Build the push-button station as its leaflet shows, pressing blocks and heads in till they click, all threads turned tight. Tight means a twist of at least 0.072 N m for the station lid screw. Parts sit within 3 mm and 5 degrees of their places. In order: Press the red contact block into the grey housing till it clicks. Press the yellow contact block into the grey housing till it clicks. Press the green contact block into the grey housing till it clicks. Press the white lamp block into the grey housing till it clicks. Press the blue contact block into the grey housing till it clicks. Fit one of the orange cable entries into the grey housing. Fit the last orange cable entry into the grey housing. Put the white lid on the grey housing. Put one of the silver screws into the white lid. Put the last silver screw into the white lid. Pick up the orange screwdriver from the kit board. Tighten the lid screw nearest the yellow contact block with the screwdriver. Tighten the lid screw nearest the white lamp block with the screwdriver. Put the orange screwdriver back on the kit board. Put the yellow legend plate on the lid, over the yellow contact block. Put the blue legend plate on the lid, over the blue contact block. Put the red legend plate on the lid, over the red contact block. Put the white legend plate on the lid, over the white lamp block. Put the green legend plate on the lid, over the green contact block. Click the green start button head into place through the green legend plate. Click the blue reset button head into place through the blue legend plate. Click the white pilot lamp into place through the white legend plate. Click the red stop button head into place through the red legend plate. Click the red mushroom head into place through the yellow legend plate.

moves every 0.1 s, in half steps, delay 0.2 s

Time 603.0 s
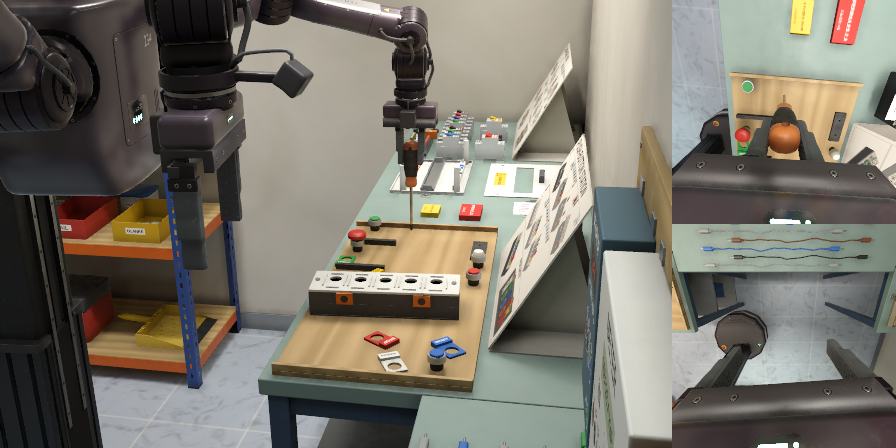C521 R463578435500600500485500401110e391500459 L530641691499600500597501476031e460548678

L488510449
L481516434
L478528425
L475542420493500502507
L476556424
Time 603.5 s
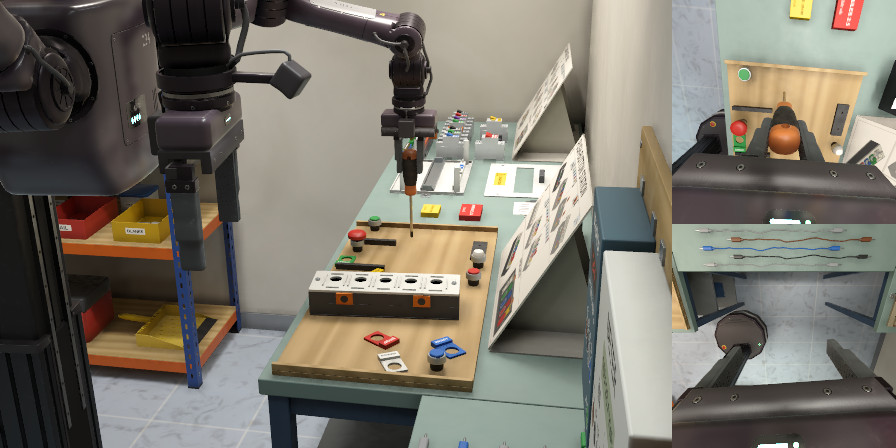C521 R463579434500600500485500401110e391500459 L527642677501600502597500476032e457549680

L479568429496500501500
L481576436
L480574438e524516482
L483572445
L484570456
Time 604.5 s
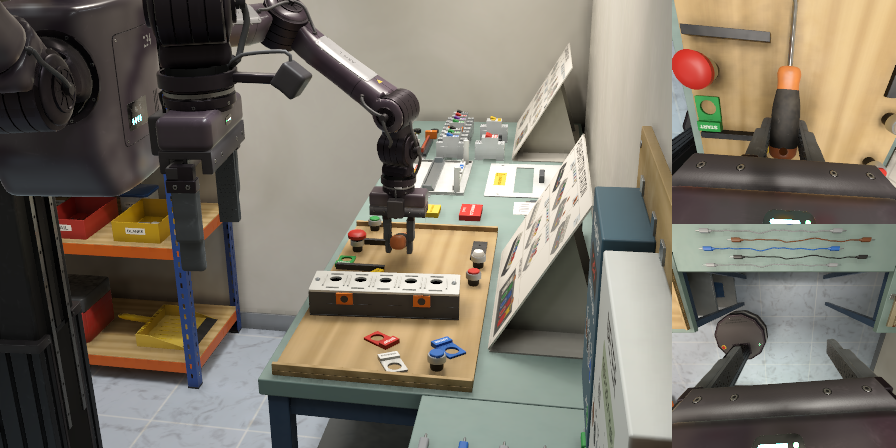C521 R463579435500600500485500401110e391500459 L520676649500600500597501476032e466561673

L498504499
L498500501
hold
L498500501500500500512
hold
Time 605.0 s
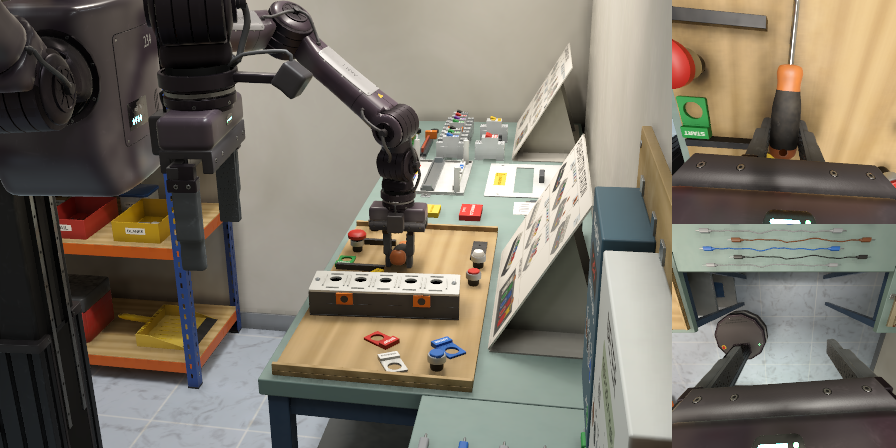C521 R463579435500600500485500401110e391500459 L520680649500600500597500476031e467563672

hold
hold
hold
hold
L500496500
L500482500
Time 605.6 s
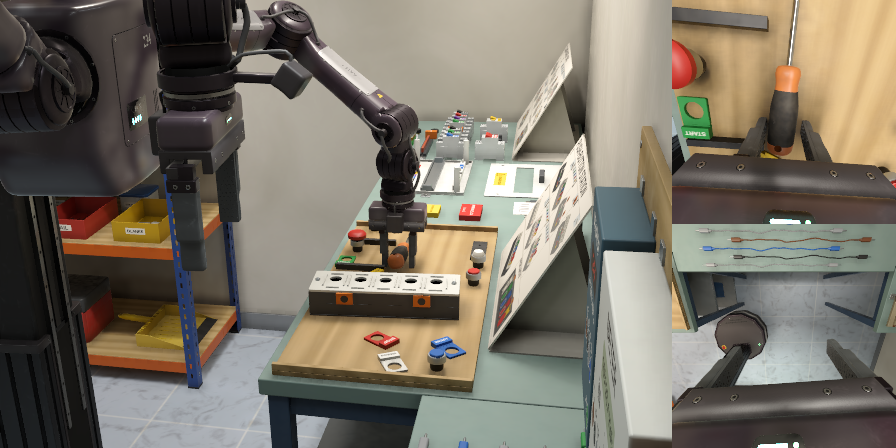C521 R463579435500600500485500401110e391500459 L520680649500600500597500476043e467563672

L498464499500500500486
L492450498
L489444495500504500500
L481460486500516500500
L473480480500532500500e496484505
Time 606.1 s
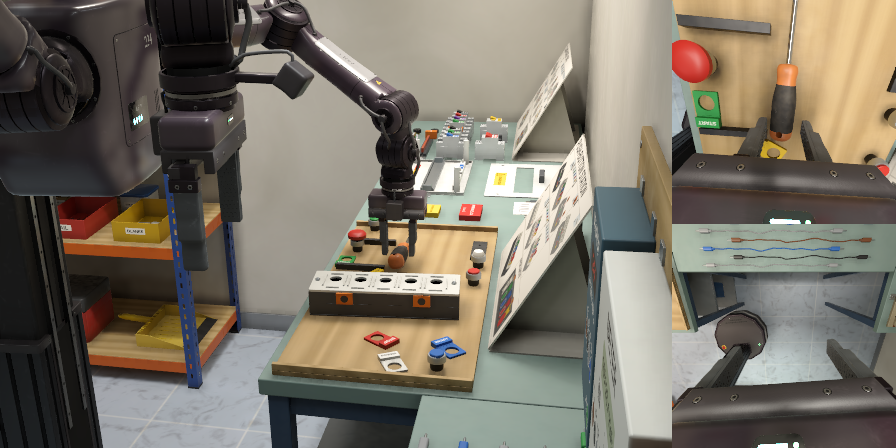C521 R463579435500600500485500401110e391500459 L519671648500600500597500475043e464558676

L459490469499546502500
L451494459500554500500e491500508
L456498464500546500500e490508507
L467502476500534500500e499504502
L481510486500520500500
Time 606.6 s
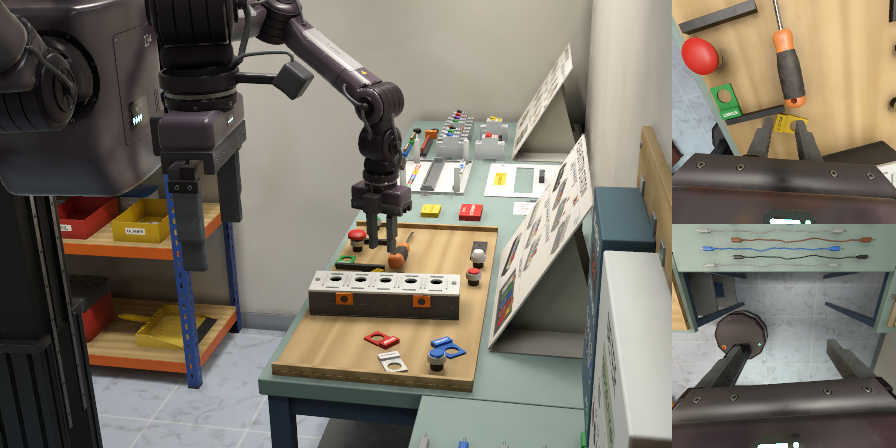C521 R463579435500600500485500401110e391500459 L509668640500600500579500439029e460557678

L490516493
hold
L498504501
L498500501
hold
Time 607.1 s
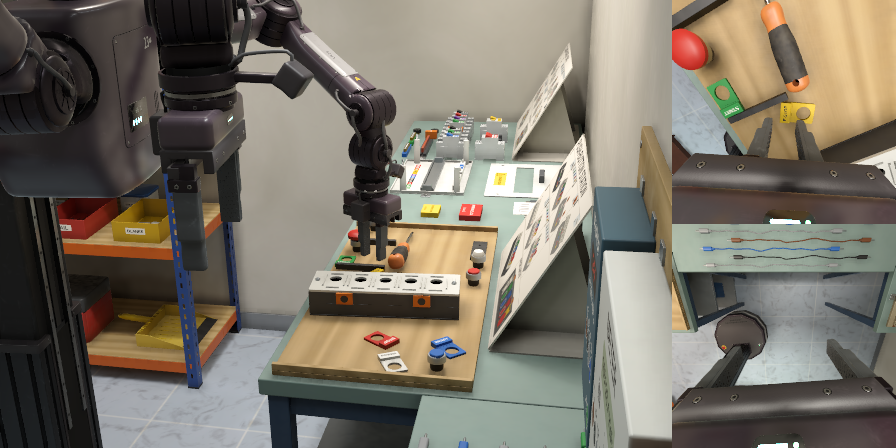C521 R463579435500600500485500401110e391501459 L507670638500600500574500432029e461557678

hold
hold
hold
L501498498
hold
hold
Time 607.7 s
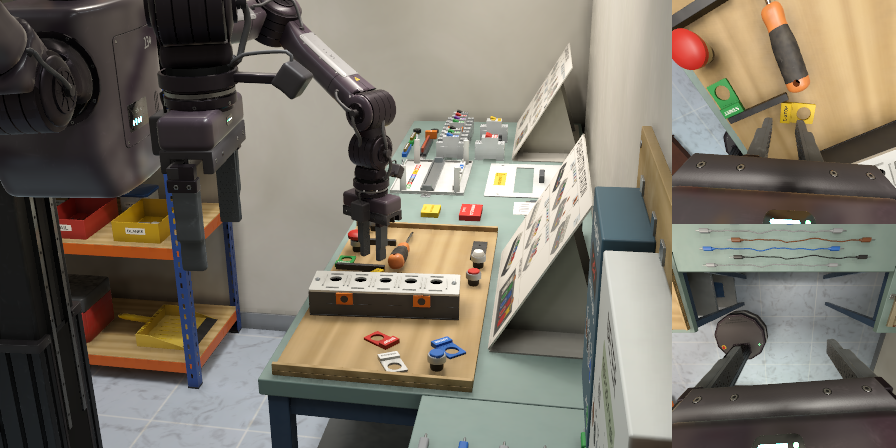C521 R463579435500600500485500401110e391501459 L507670637500600500574500432029e461557678

L498500501
hold
L498504501
L499512504
L501524504
L501532504498498499500
L499534502
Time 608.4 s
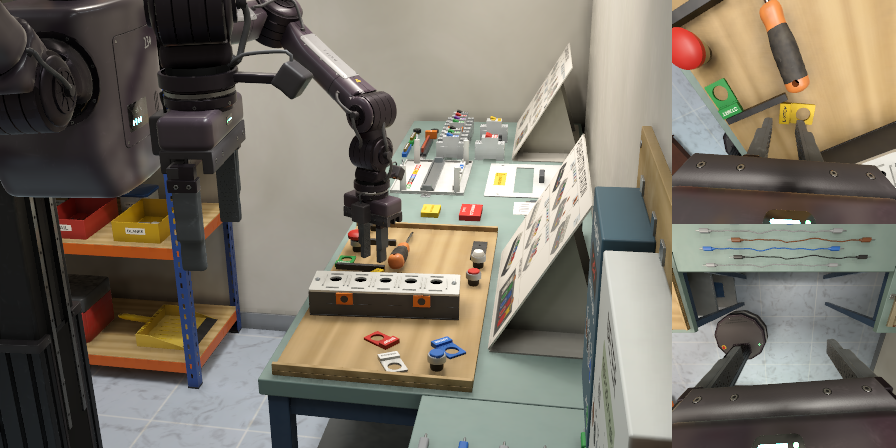C521 R463579435500600500485500401110e391501459 L507673638500600500574500432029e462559677

L499526502
L499516502
L499516502500500500470
hold
hold
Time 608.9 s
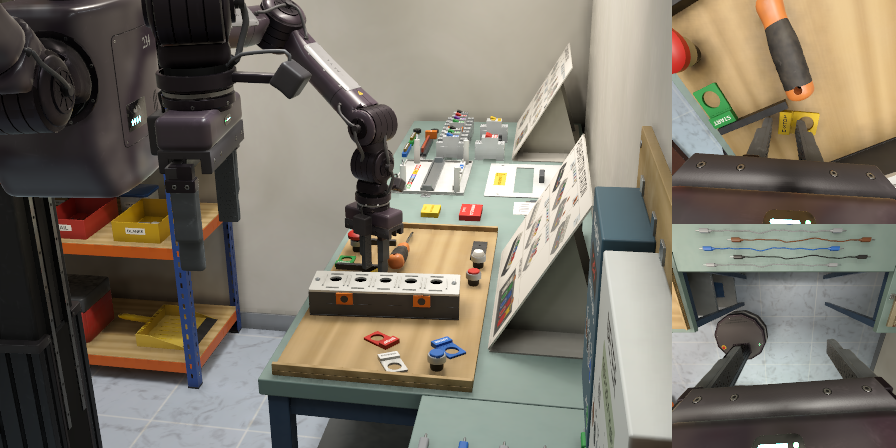C521 R462579434500600500485500401110e391501459 L507677638500600500574500433030e464561675

hold
hold
hold
hold
hold
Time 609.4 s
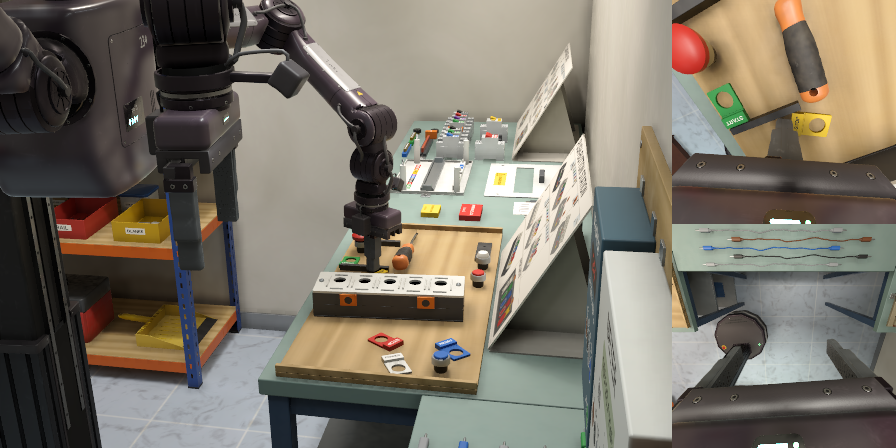C521 R462579435500600500485500401110e392501459 L506677639499600502575502433000e464561675

hold
hold
hold
L506508493
L506502493495500496529
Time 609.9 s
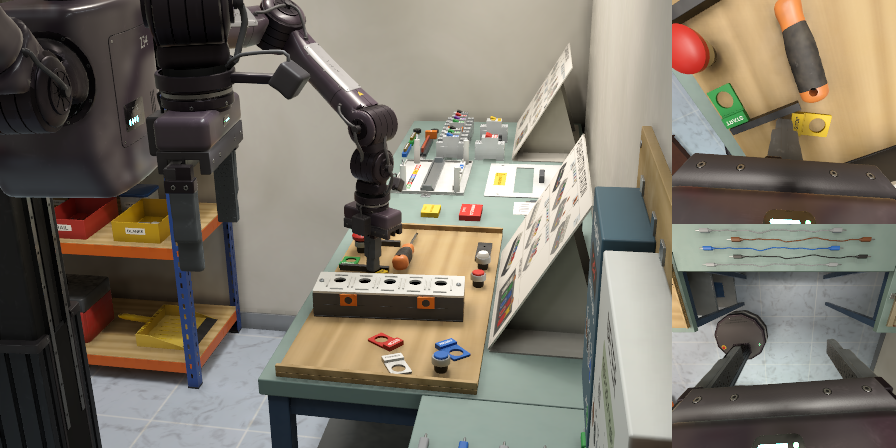C521 R462579435500600500485500401110e392501459 L506677639498600502575503433000e464561675

L506500493
hold
L496498499
hold
hold
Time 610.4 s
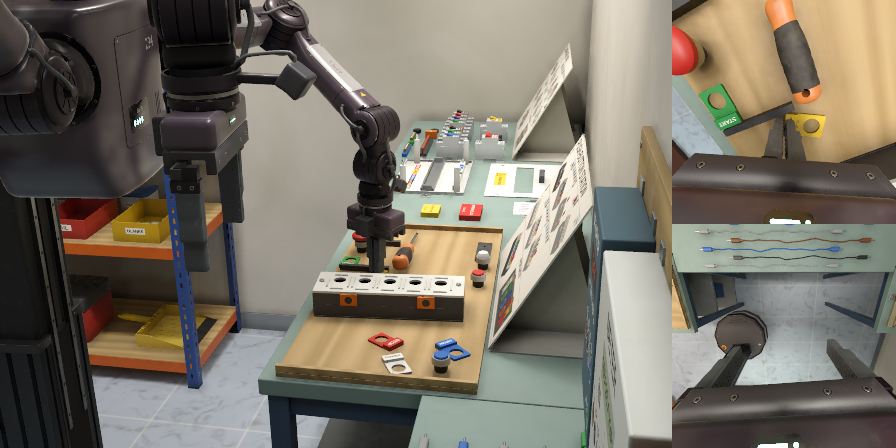C521 R464579434500600500485500401110e391501459 L508678638500600500574500433017e463561676

L494496507
L496484505
L498472506
L499464502
L496468501
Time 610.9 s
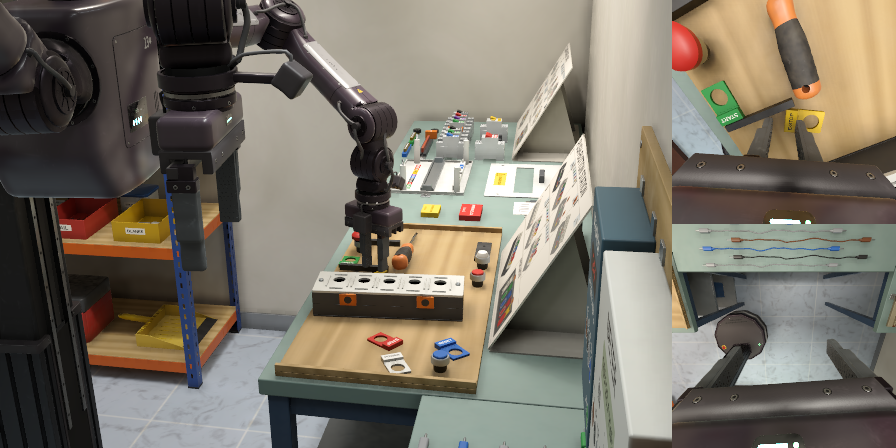C521 R463578435500600500485500401110e391501459 L507674638500600500575500433029e462560677

L498480499
hold
L500498500
hold
hold
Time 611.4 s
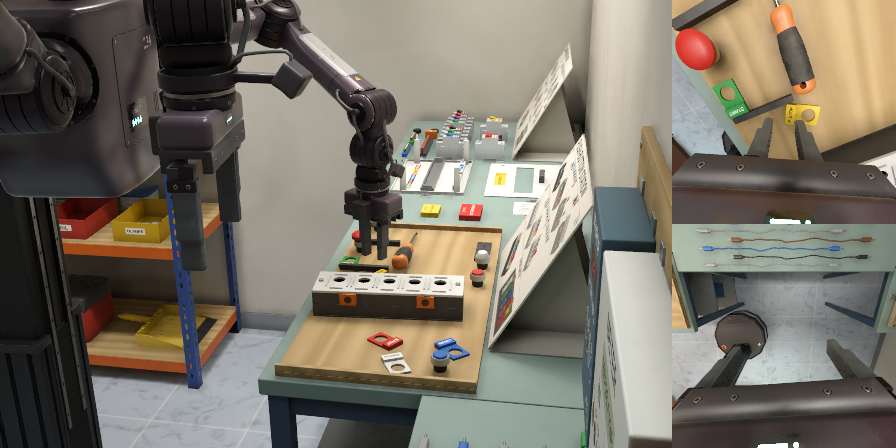C521 R463579435500600500485500401110e391501459 L507670638500600500575500433029e461558678

L500508500500502500500
L503518497
L506530493
L508534494500502500500
L505530497
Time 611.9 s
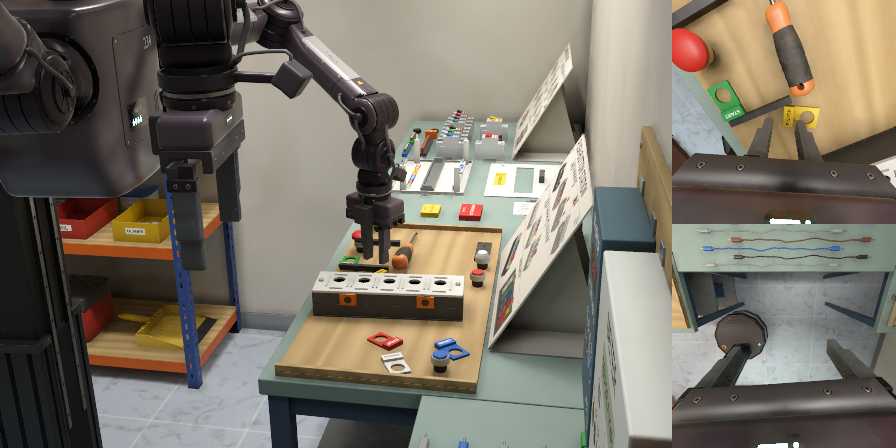C521 R463579435500600500485500401110e391501459 L509675637500600500574500433029e463560676

L500524500
L498514501
L498514501498500499471
L498514501498500499500
hold
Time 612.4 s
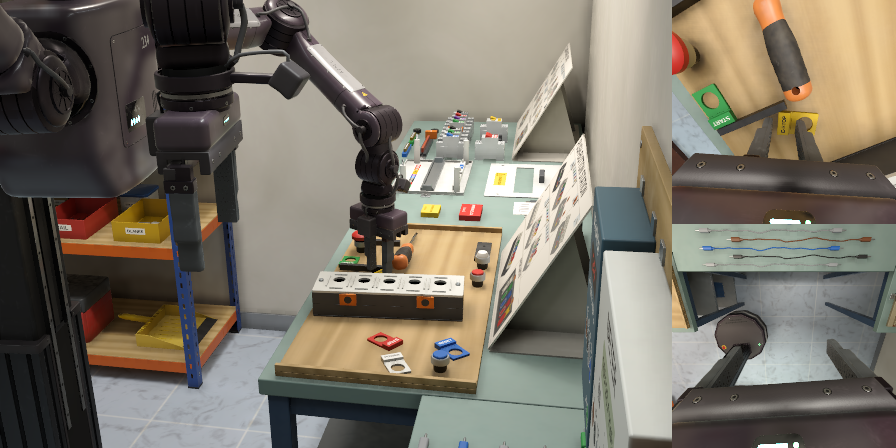C521 R462579434500600500485500401110e391501459 L509677637500600501573501432029e465562674

hold
hold
hold
hold
hold
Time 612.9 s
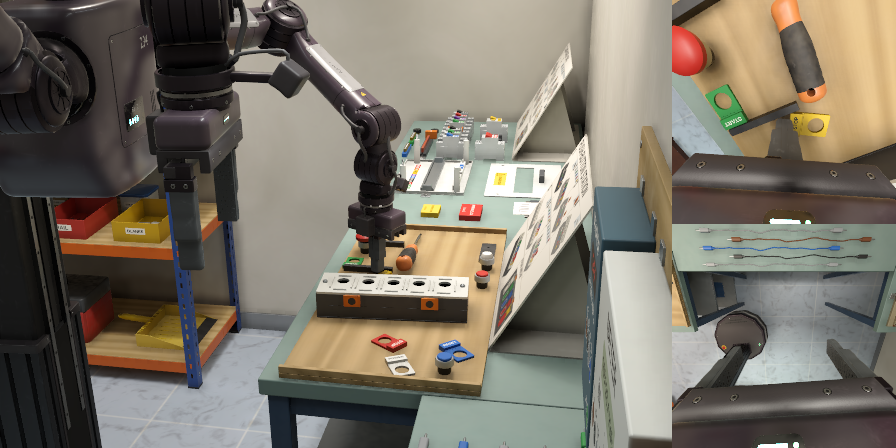C521 R463579435500600500485500401110e392501459 L508677638499600502574502432000e465562674

hold
hold
L504506493
L504500493494500498529
hold
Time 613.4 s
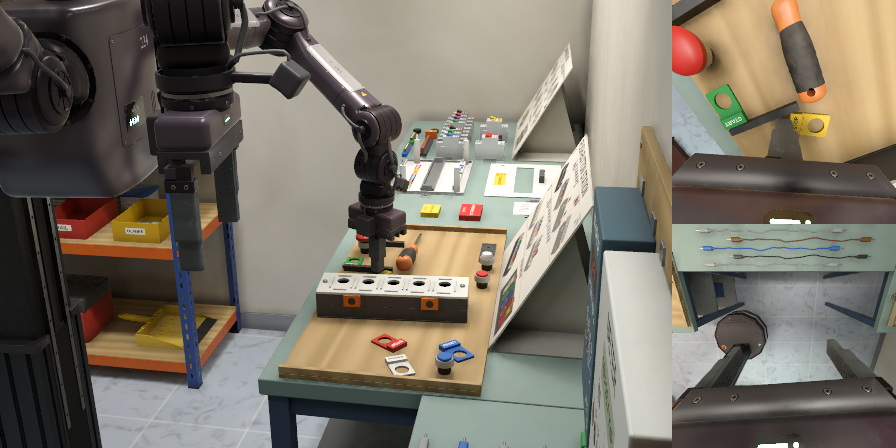C521 R463579435500600500485500401110e391501459 L509677638499600502574502432000e465562674

L498498499
hold
hold
hold
hold
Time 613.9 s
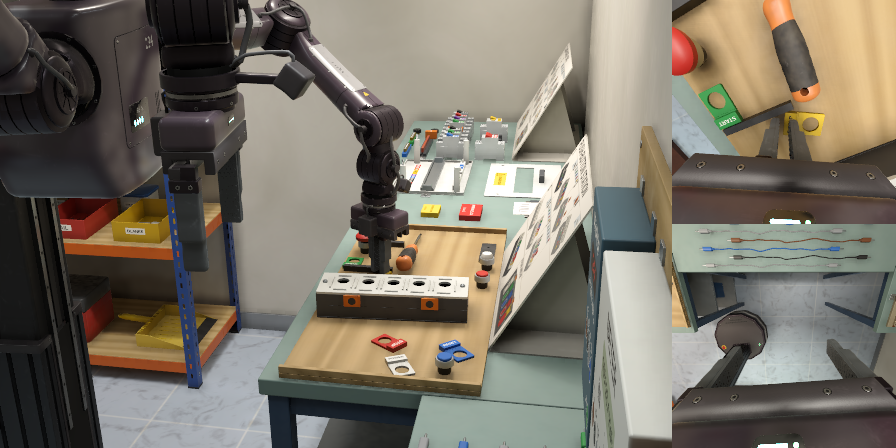C521 R463578435500600500485500401110e390501459 L509677637500600500573500432029e464561675

hold
L500498500
L498486499
L498472499
L498464501
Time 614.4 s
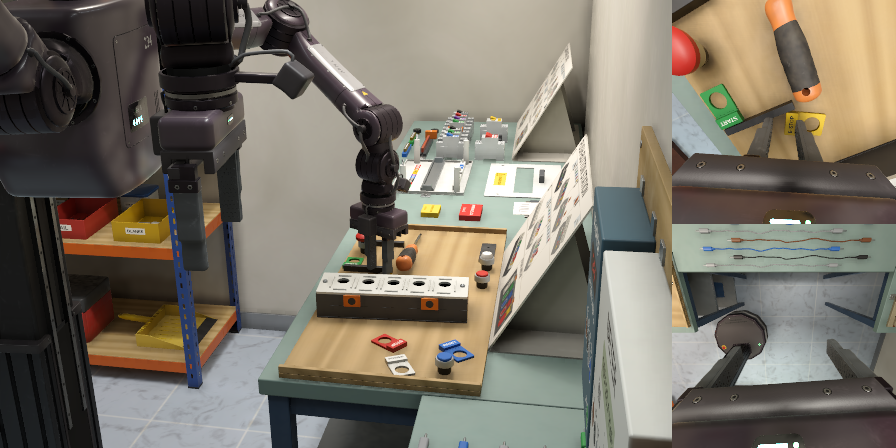C521 R463579435500600500485500401110e391501459 L509675637500600500574500432029e464561675

L498466501
L498480501
hold
hold
hold
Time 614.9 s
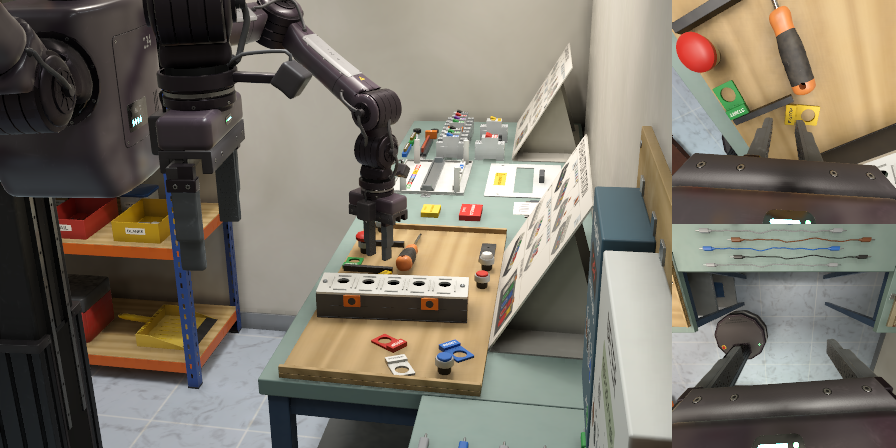C521 R463579435500600500485500401110e391501459 L509670637500600500574500432029e462559677

L501510498
L502520494
L504528493501500498500
L508534494
L506532495
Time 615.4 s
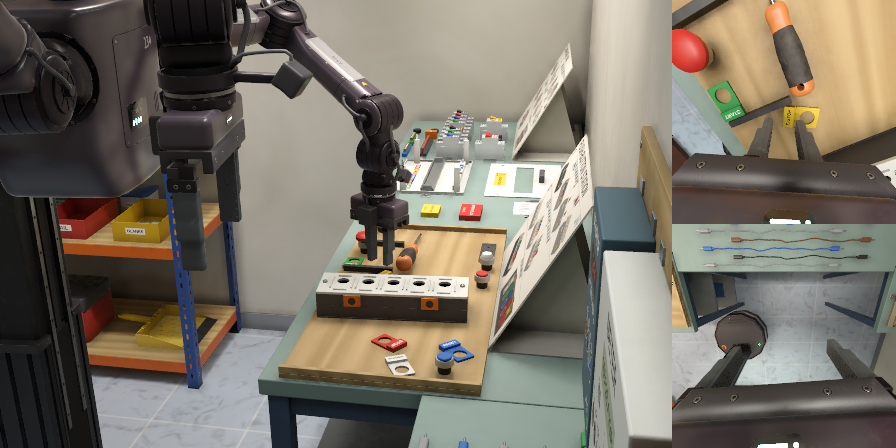C521 R463579435500600500485500401110e391501459 L510674636500600500574500432029e464560675

L501524498
L498514501
hold
L498500501
L498500501502500501471
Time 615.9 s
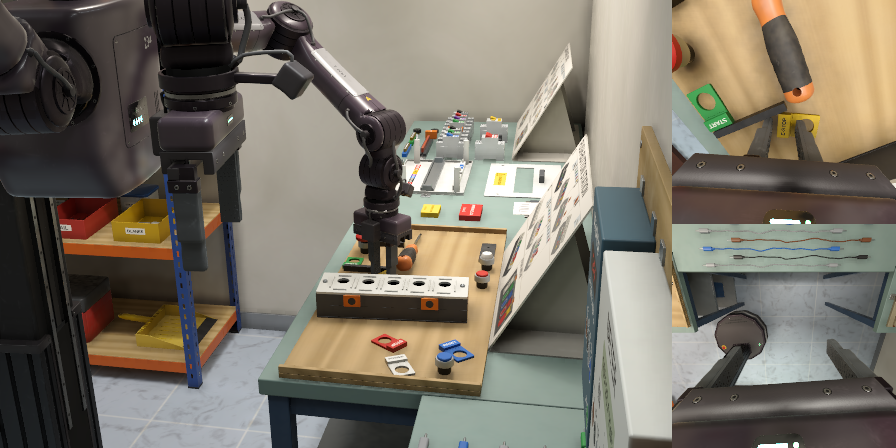C521 R463579435500600500485500401110e391501459 L511679635500600500574500432029e466563673

hold
L498500499500500500500
hold
L498500501
hold
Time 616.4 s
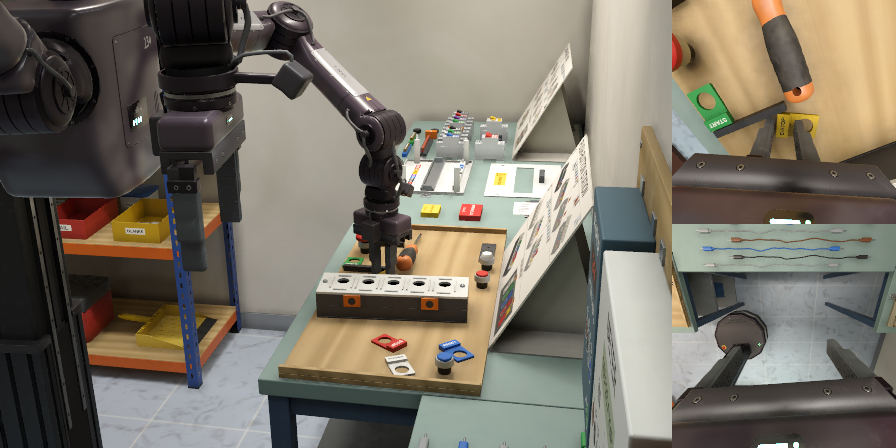C521 R463579435500600500485500401110e391501459 L511679635500600500574500432015e466563673

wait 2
L499484502
L498464501
L496448499
L495444494e491474510
L493458494500490500500e499480502
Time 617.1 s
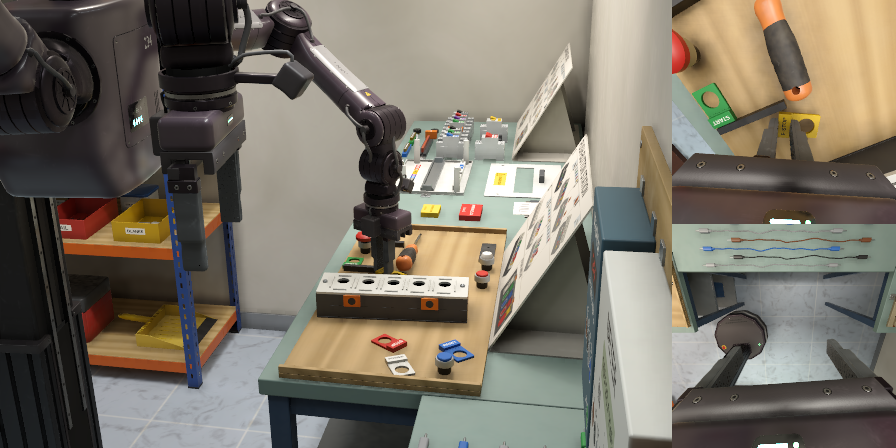C521 R463579435500600500485500401110e391501459 L511674635500600500574500432014e464560675

L491474489500480500500
L486482483500466500500
L483482479500454500500
L483486480500456500500
L486488483500464500500
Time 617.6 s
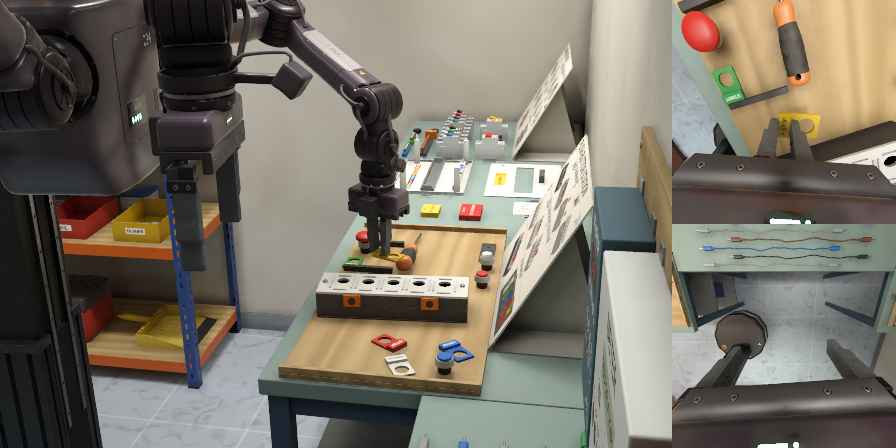C521 R463579435500600500485500401110e391500459 L509665632501600500586500448014e463558676

L488490484499472502500
L488492484500478500500
L485494481500476500500
L481494478500470500500
L481494478500460500500
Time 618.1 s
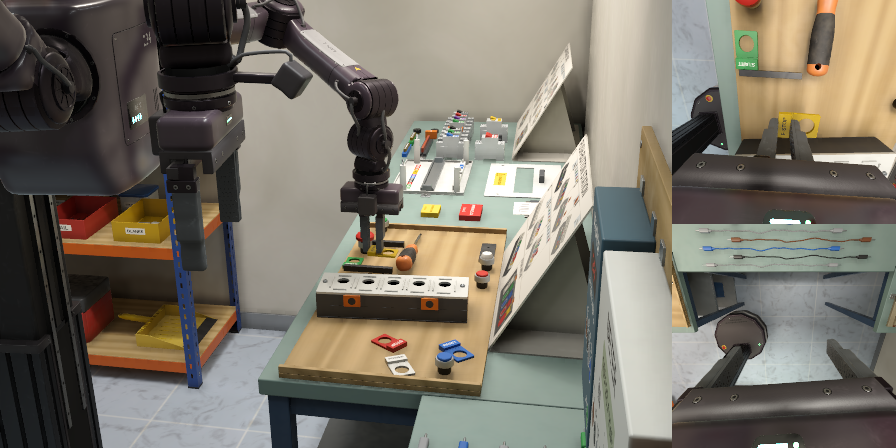C521 R463579435500600500485500401110e391500459 L505663627500600501597500476014e463558676

L480494476500452500500
L477494471500440500500e511500491
L473494465500430500500
L472490461500426500500
L470490458500426500500
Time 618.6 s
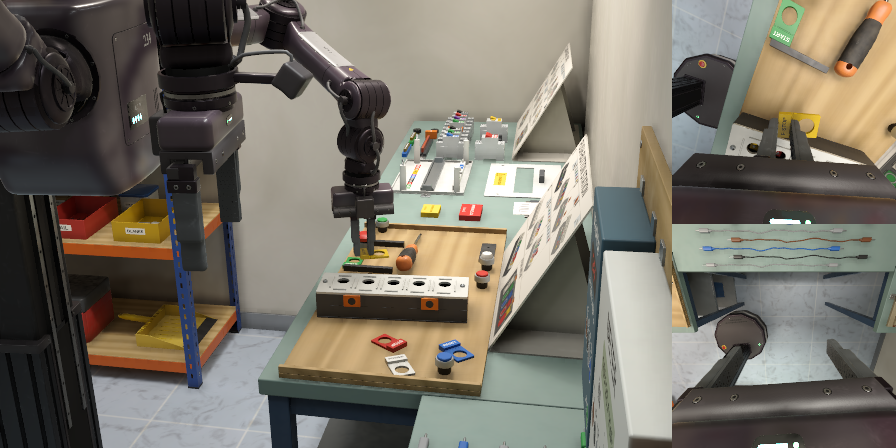C521 R463579435500600500485500401110e391500459 L500661619500600501597500523014e465560674

L468492460500426500500
L470492460498426499500
L469492462498426499500e516504480
L471492463500430500500e519504478
L478496469500440500500
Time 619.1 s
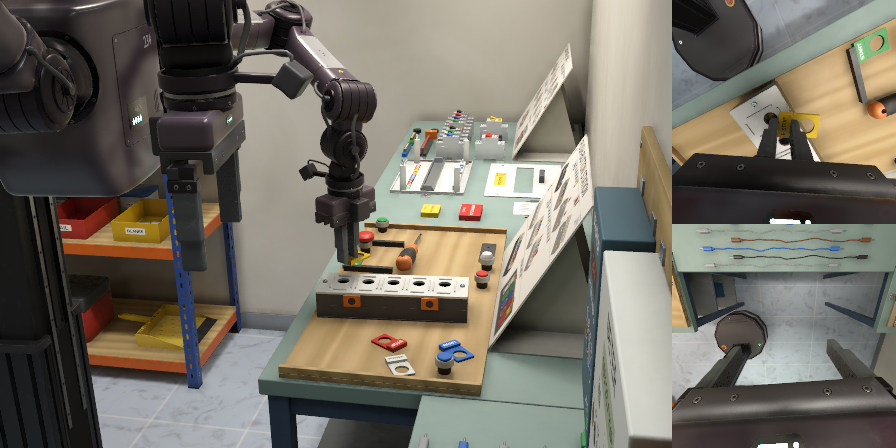C521 R463579435500600500485500401110e391500459 L492659608500600500560500580014e468562671

L481500478500452500500
L487504486500468500500
L492508491498482499500
L495518496
L496526499
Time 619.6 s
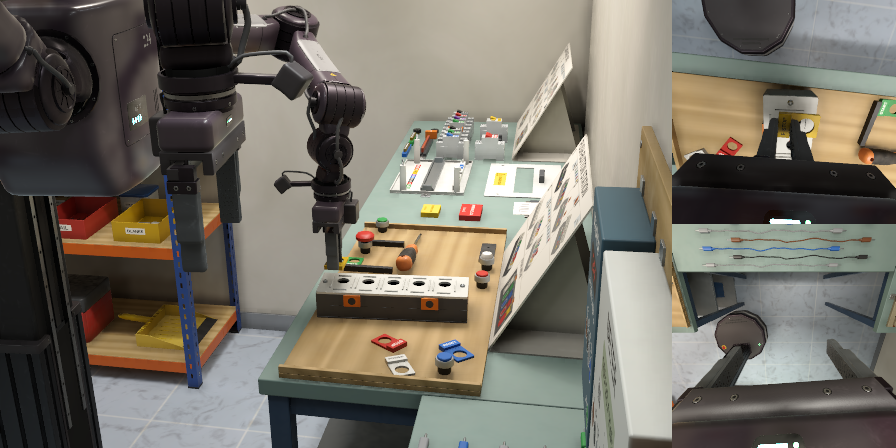C521 R463579434500600500485500401110e391500459 L487659601499600500519500598014e470565667

L498518501500500500500
hold
hold
hold
L505500497
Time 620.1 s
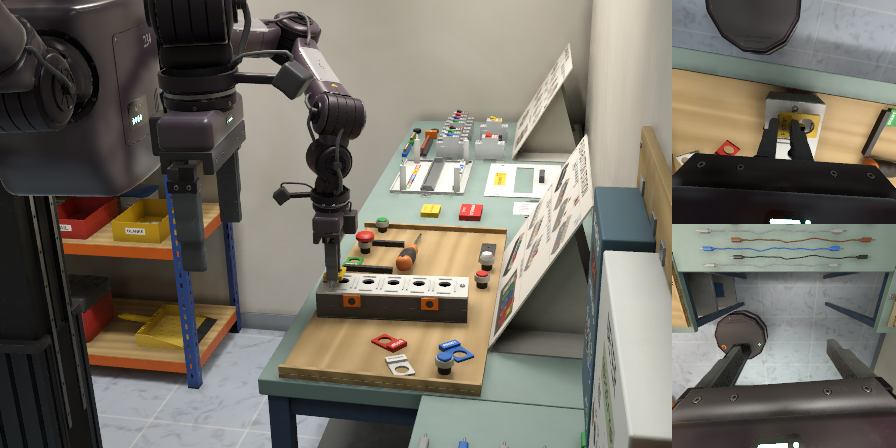C521 R463579435500600500485500401110e391500459 L487663600499600500517500599014e470567667

L510500493
L513498491
L513498491501500498500
hold
hold
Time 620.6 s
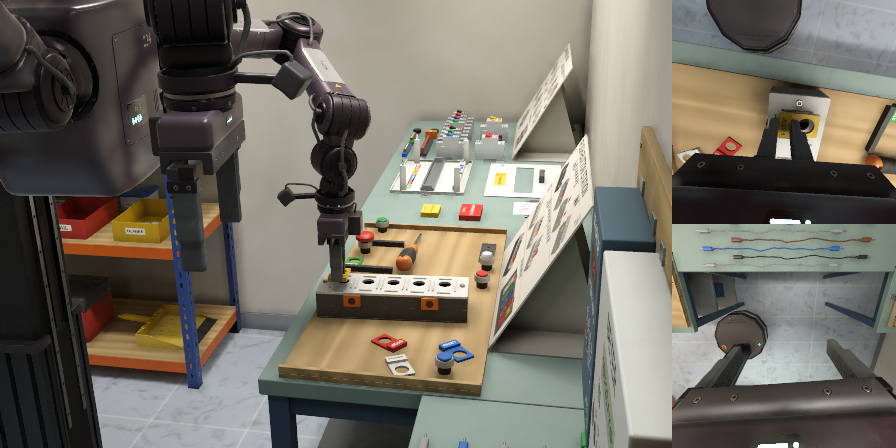C521 R463579435500600500485500401110e391500459 L490663598500600500517500599014e472567664

hold
hold
L499500502
L500504500
L500510500
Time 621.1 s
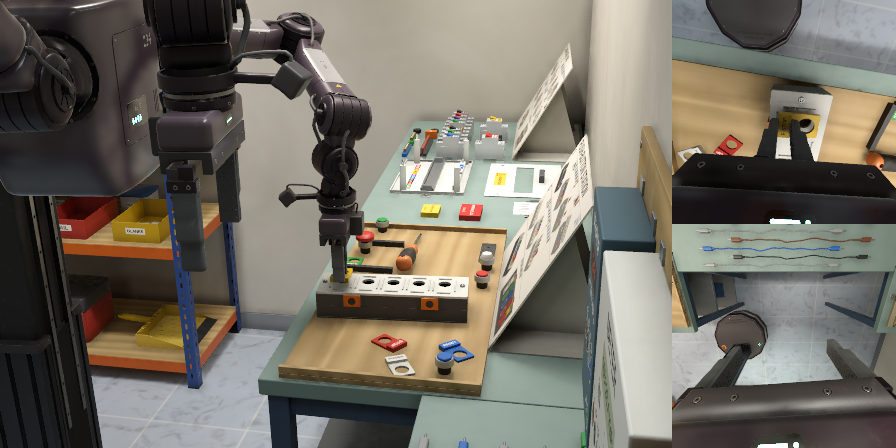C521 R463579435500600500485500401110e391500459 L490663598500600500517500599014e472567664

L499514502500502500500
L497514503
L497510503
hold
L498502501
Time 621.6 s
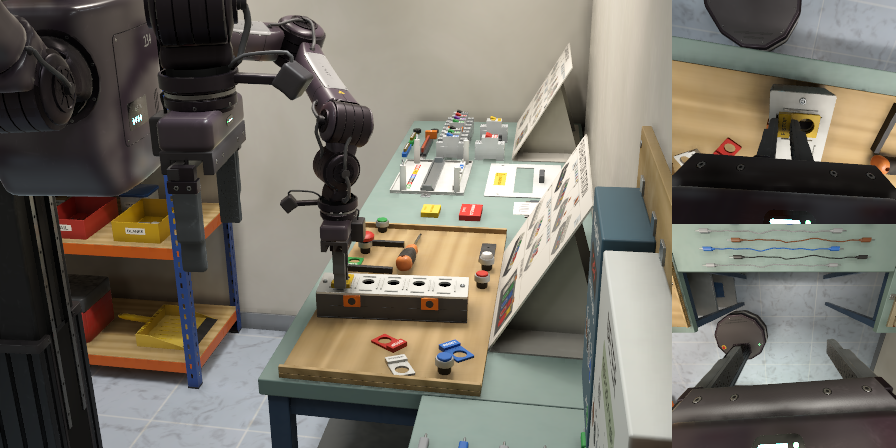C521 R463579435500600500485500401110e391500459 L490666598500600500518500598014e472569664

hold
hold
L498502501500500500510
L498502501500500500506
hold
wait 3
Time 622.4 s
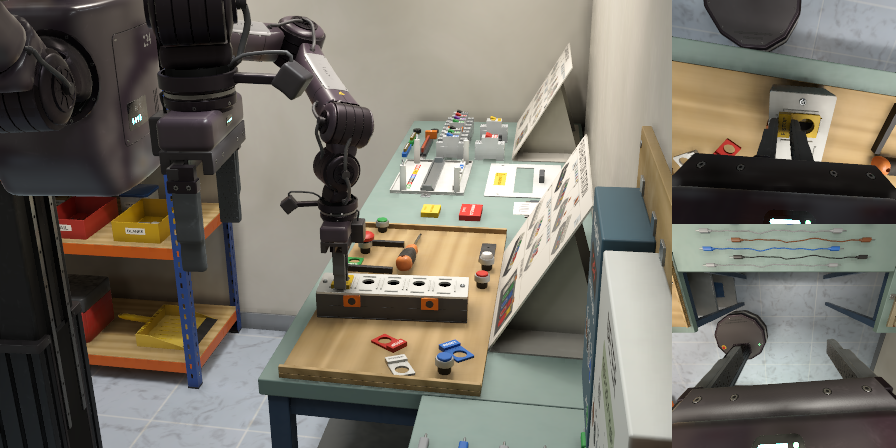C521 R463579435500600500485500401110e391500459 L490666598500600500518500598020e473569663

L499492502
L502478501
L505470497498506499509
L508476494498516499500e509480492
L514486487500532500500e516484480
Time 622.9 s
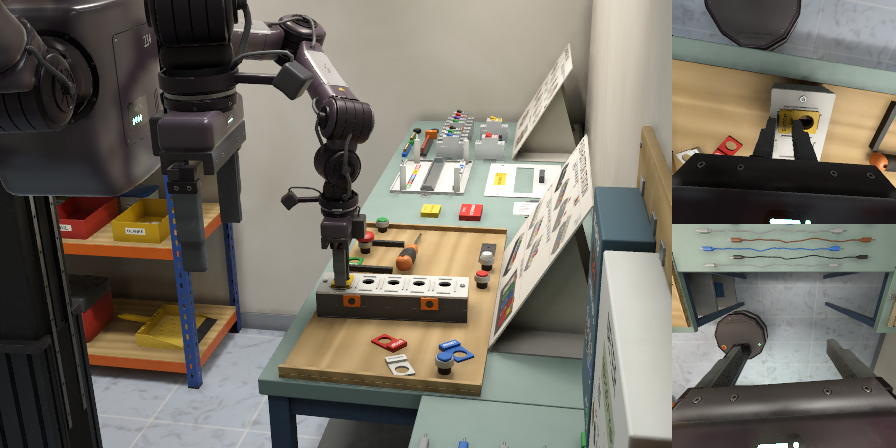C521 R463579435500600500485500401110e391500459 L491663597500600500519500598020e473567664

L524496480500550500500
L535500473500564500500
L542502468500572500500
L543502467500576500500
L542502468500576500500e525488451
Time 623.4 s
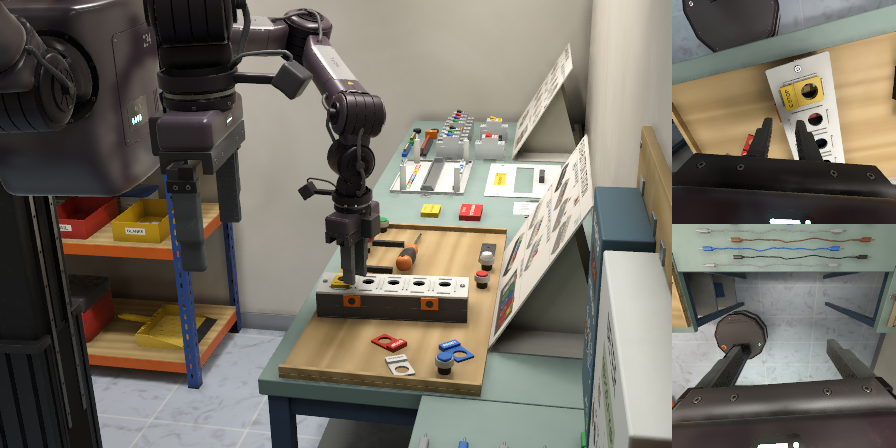C521 R463579435500600500485500401110e391500459 L499662591500600500564500577029e478564656

L540504468500578500500e523486448
L543504467501578498500e522486446
L542504468501576498500e521488442
L542504468500576500500e516490444
L543506467498578499500e515492442
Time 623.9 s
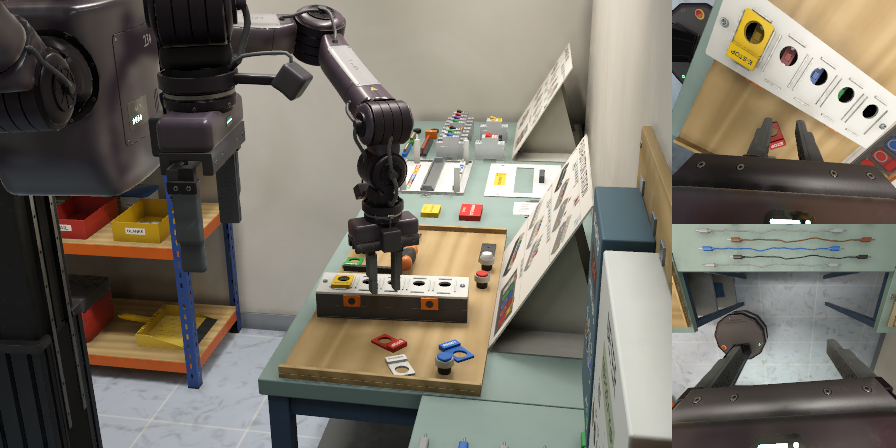C521 R463579434500600500485500401110e390500459 L511663581500600501599500514029e484561642

L542508468498578499500e514490437
L542506468500578500500
L542508468500576500500
L540508468499574498500
L537506471499570498500
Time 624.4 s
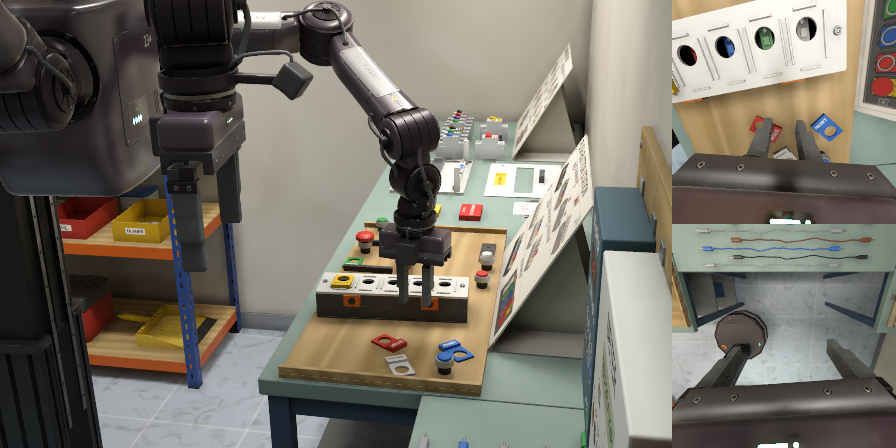C521 R463579434500600500485500401110e390500459 L525666571499600500579501438029e487559625

L529506477500556500500
L518506487500540500500
L510510495499526498500
L505516497
L502514501500502500500
